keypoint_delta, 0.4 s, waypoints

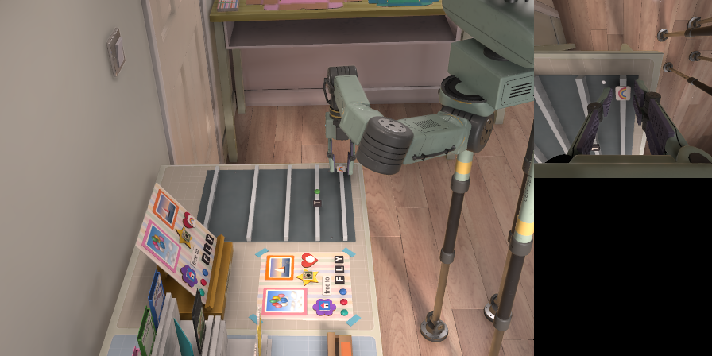R 143 1002 1392, -1 100 -9, 100 0 -6, 34. Base. Camera 1031, -3 60 80, 100 6 0

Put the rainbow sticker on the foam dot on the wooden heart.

R500500500513500499487500501 B500500500
